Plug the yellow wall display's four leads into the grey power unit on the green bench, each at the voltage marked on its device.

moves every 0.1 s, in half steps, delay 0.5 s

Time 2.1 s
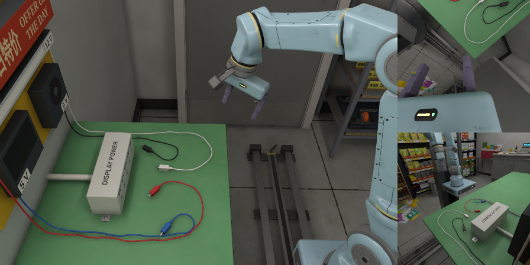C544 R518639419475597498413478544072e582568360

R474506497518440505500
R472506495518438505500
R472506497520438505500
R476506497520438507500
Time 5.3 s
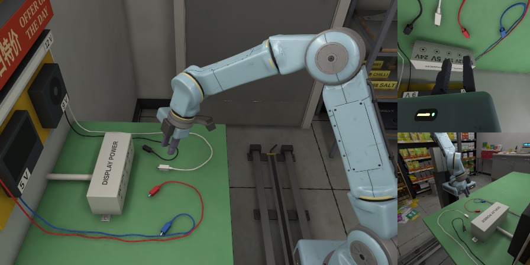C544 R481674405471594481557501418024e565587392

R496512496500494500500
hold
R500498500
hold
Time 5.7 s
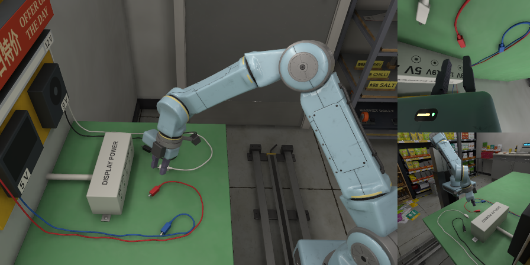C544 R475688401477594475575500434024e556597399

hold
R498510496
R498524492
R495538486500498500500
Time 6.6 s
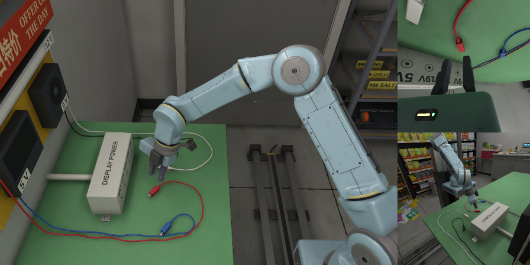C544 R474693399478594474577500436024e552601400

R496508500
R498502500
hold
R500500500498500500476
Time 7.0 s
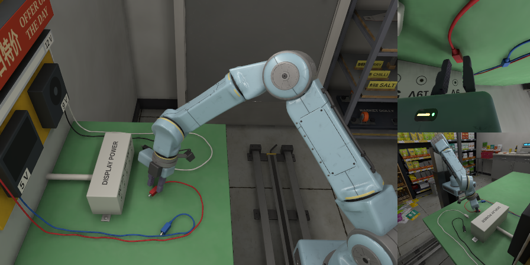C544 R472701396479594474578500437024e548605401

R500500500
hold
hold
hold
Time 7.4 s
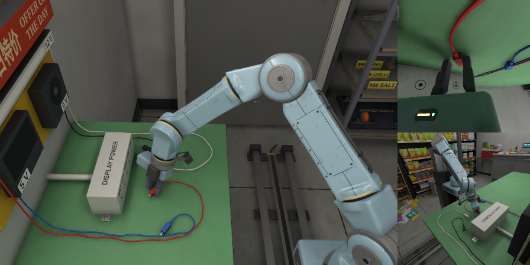C544 R471703396478594474578500437024e547606402

hold
hold
hold
R498488508
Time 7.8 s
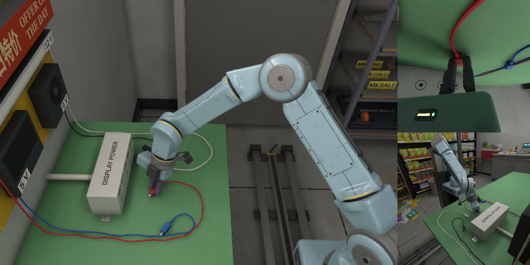C544 R471703396478594473578500437013e547607402

R495474518500502500500
R491466524500514500500
R487464527500526500500
R487468529502532500500
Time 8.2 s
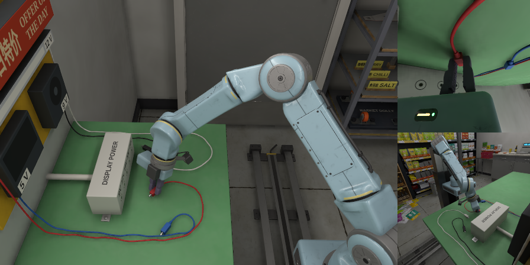C544 R471703396478594473578500437012e547606402

R488472533502536502500
R490480537500536500500
R490486539500536500500
R488492543500536500500
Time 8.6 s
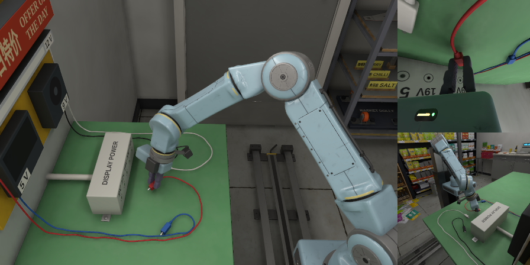C544 R470698399477594474575500433012e548605402

R490496543500534500500
R490498543500536500500
R490500543500536500500
R490502543502536500500
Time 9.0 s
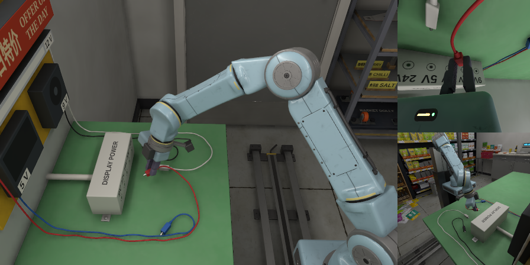C544 R468692406471594481555500417012e549601398

R488504543502536500500
R482508539500532500500
R480514537500526500500
R479516523500514500500
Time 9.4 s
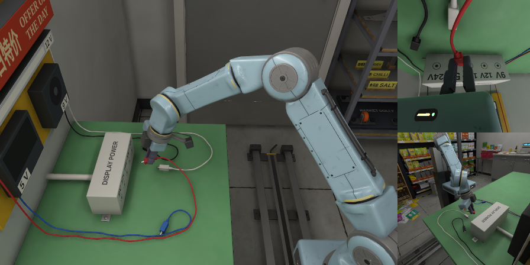C544 R465691416467594489530500405012e547601397

R482514509
R490510502
hold
hold
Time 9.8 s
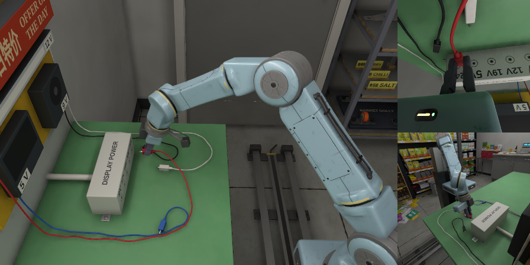C544 R462692425466594499504500400012e543603395

R492498500
R484498501
R480500501
R482500501
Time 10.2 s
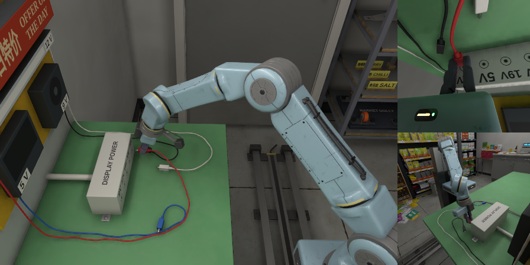C544 R458695428466594501498500400012e539607395

R482498501
R480500501
R476500501
R476500501
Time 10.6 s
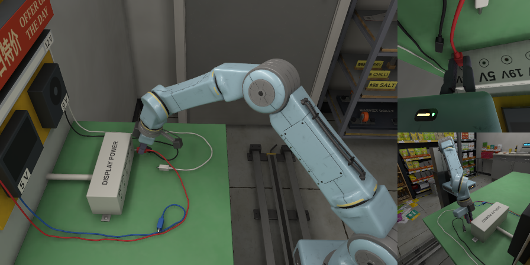C544 R457695428466594501498500400012e538608395

R478500501502500504500
hold
R478500501
hold
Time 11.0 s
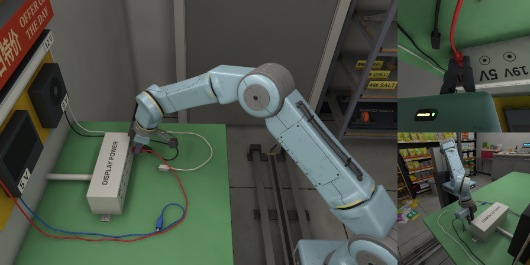C544 R454695428467594501498500400012e535610395

R480500501
R490500500
R500500500
R504500500
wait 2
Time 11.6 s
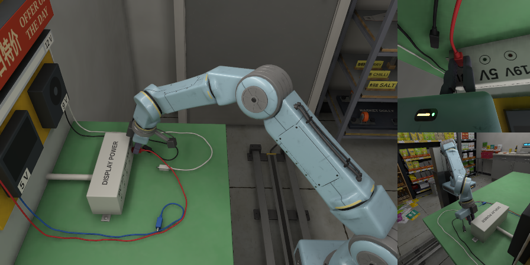C544 R453695428468595501497500400012e534611395

R500500500
R498500500500500500512
hold
R498500500
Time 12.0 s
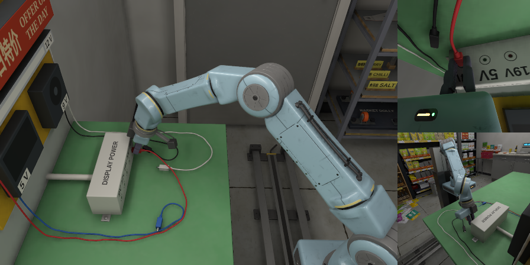C544 R453695428465594502498501400012e536610395

hold
R500498500
R508488500
R518476495
R535470484500502500500
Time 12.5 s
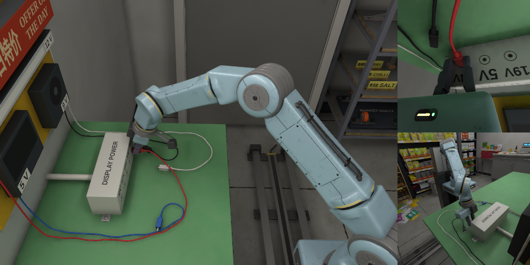C544 R453695428465594501498501400025e536610395

R551474475
R568486467498504500500
R578498460498504500500
R572504462498504498500
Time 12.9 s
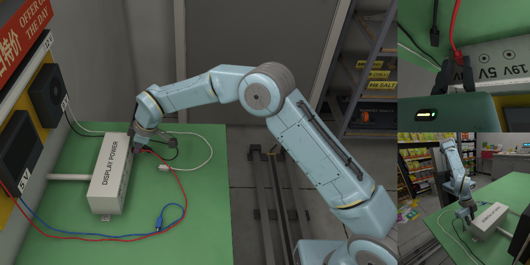C544 R454693428465594501498501400024e536609395

R559506469498504498500
R541506478
R525502487
hold
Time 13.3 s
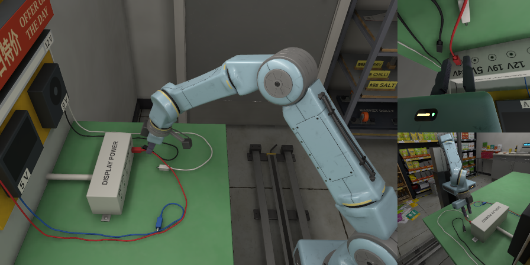C544 R467689422465594502495500400024e544599391

R504500500
R500500500
hold
R496502500500502500496
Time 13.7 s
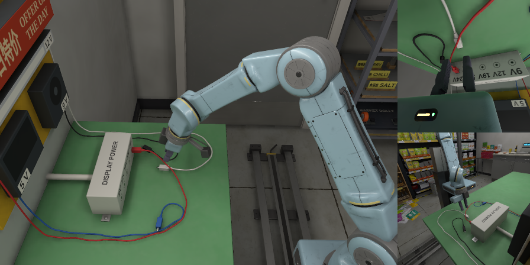C544 R478690416466594502493499400024e552591388

R486504501
R472508501
R456512502
R448518503
R456534502
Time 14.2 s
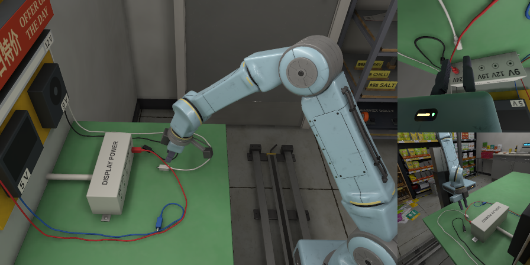C544 R479690416466594502493499400024e553590388

R470544503502502502500
R484540503
R496532500
R512520501
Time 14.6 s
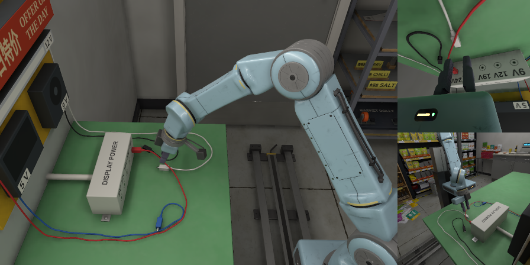C544 R473691416466594502492499400020e549593388

R526508499
R532500500
R532500500
R524504501
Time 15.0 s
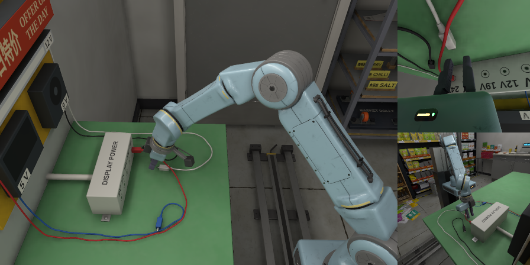C544 R466699417465594503491500400020e541600390

R516504503
hold
hold
R500500500500500500479
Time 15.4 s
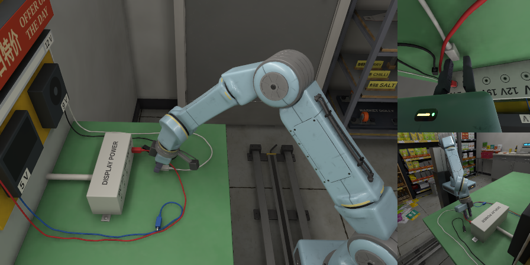C544 R470702417465594503491500400020e543599391

hold
hold
hold
hold
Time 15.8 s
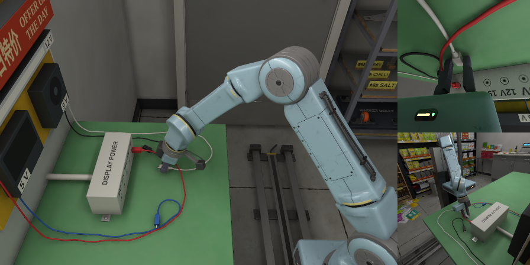C544 R474703417465594503491500400020e545598392

hold
hold
hold
R492496492
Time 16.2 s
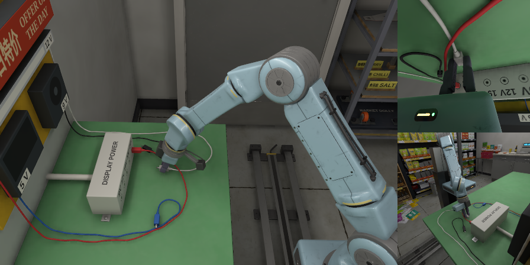C544 R474703417465594503491500400013e545598392

R483490483
R481474483
R485462485500498500500
R485464477498496500500
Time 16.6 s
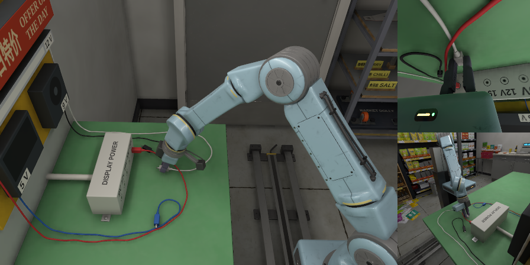C544 R474703417465594503491500400012e545598392

R478474463498496500500
R467484444500494500500
R459494430500494500500
R455500436500496500500
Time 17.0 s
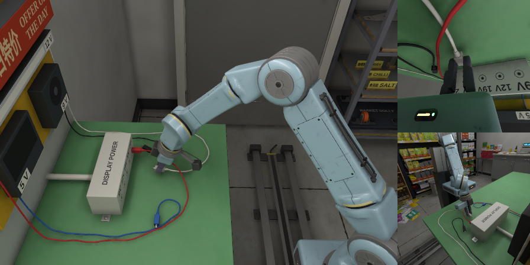C544 R471699414465594503491500400012e544597389

R458502452500496500500
R467504474
R477504489
hold
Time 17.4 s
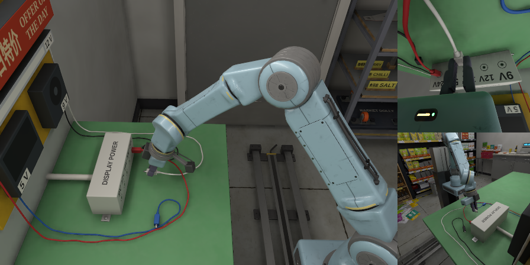C544 R465694404465594501495499400012e543594384

R496500500
hold
hold
R498500502
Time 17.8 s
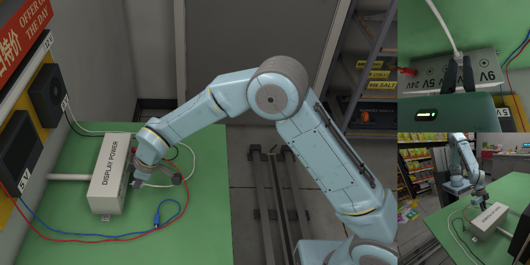C544 R457694395465594500498499400012e537595378

R492500502
R486500501
R484500499
R484502501
R480500501
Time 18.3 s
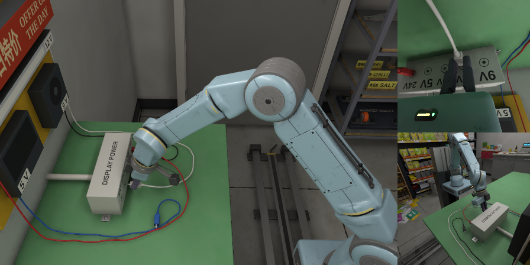C544 R456695395465594500498499400012e536596377

R478500501
R476500501
R480500503
hold
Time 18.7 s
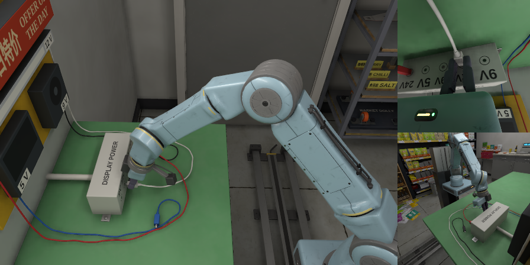C544 R454695395465594500498499400012e534598377

hold
R492500502
R502500502
R504500500
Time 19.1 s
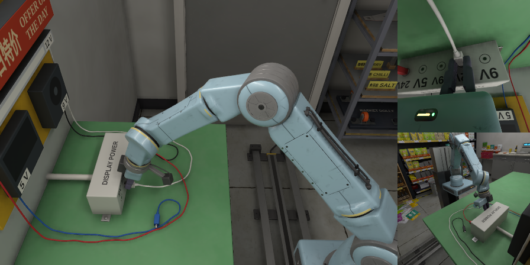C544 R452695395467594500497499400012e532599377

hold
hold
R500500500
R498500502500500500512
hold
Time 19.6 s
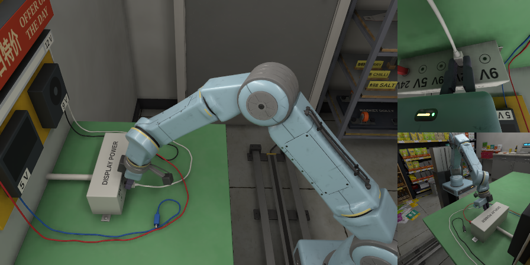C544 R452695395465594500498499400012e533599377

hold
R498500502
R500498502
R508486500
R518474495
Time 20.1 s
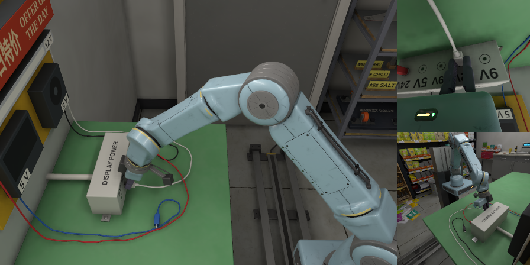C544 R452695395465594500498499400016e533599377

R522472491500492500500
R521480485500482498500
R519488487500474498500
R517494485500468500500e526498531
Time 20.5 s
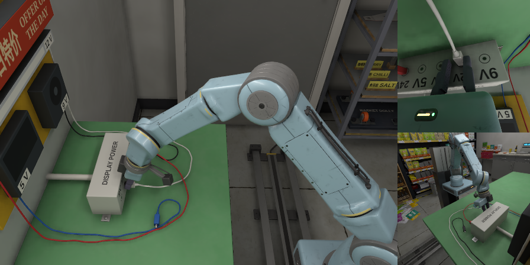C544 R452694395465594500498499400024e533599377

R515496487500464500500
R515498487500464500500
R515500487500464500500
R517500487500464500500
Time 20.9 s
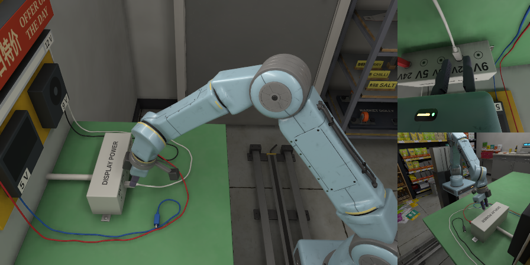C544 R457689393465594497507499400024e538594377

R515500487500464498500
R515500487502464500500
R515502487500464500500
R517502487500464500500
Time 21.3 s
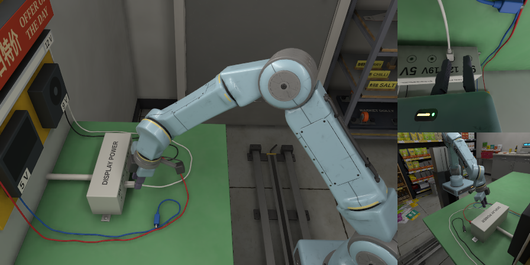C544 R460688390467594488533500406024e543594383

R515502489500464500500
R517500487500464498500
R515502487500464498500
R515502487500464500500
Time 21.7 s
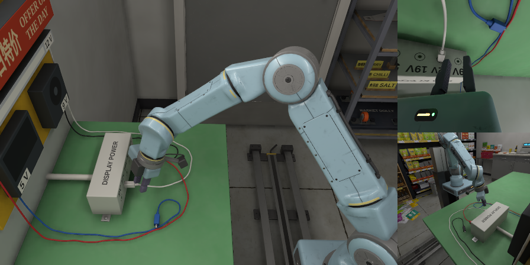C544 R464688387472594481558500418024e545595388

R517502489500464500500
R517502487502464500500
R517502487502464500500
R517502489500464500500
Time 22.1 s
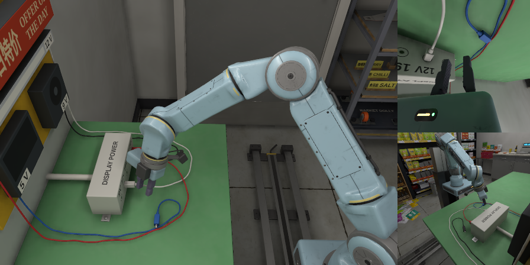C544 R468689385479594474578500437024e547597393

R517502489500464498500
R515502487500464498500
R515500487500466500500
R516500491500470500500
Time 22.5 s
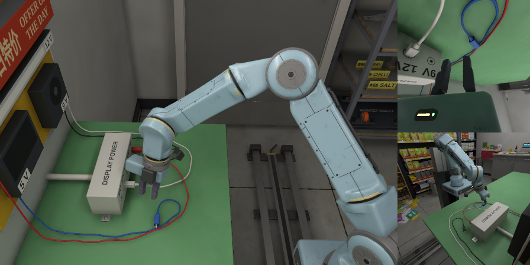C544 R471689382487594470592500461024e548599395

R512502493500478500500
R506502496500486500500
hold
R500500500500498500500
